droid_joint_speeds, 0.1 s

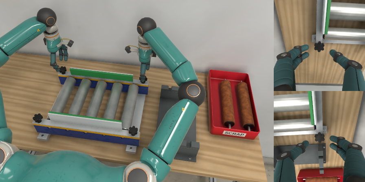R joints 141 60 -78 72 109 -107 47, 583 -175 153, 1 1 -100, 100 0 1, 56, tips 0 -37 146, 12 36 146, -12 36 146. L joints 143 64 -83 72 -70 107 -138, 583 209 152, 0 -1 -100, -100 0 0, 56, tips 0 37 145, 12 -36 147, -12 -36 147. Torso joints 309. Base. Camera -211 -262 920, 66 10 -74, 15 -99 1

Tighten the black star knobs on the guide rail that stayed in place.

[-0.11, 0.02, -0.02, -0.15, -0.10, 0.06, -0.22, 0.55, 0.000, 0.000, 0.000, 0.000, 0.000, 0.000, 0.000, 0.000, 0.000, -0.10, -0.22, -0.01, -0.18, -0.07, -0.12, -0.01, 0.56, 0.000, 0.000, 0.000, 0.000, 0.000, 0.000, 0.000, 0.000, 0.000, 0.000, 0.000, 0.000, 0.00]
